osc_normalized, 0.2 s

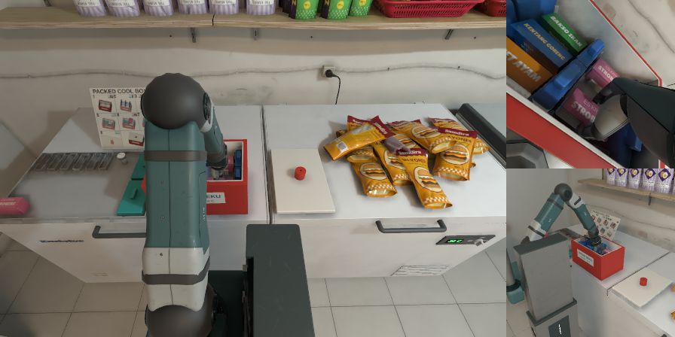R 73 -488 131, 1 27 -96, -1 -96 -27, 25, tips 14 19 124, 15 74 125, 6 45 63. Base. Head -90 48. Camera -60 94 865, 0 -67 -74, -100 0 0

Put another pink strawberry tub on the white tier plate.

[0.000, 0.000, 0.000, 0.000, 0.000, 0.000, 0.77, -0.007, -0.100, 0.026, -0.012, 0.106, 0.034, 0.000, 0.000, 0.000, 0.000, 0.000, 0.000, 0.000, 0.000]
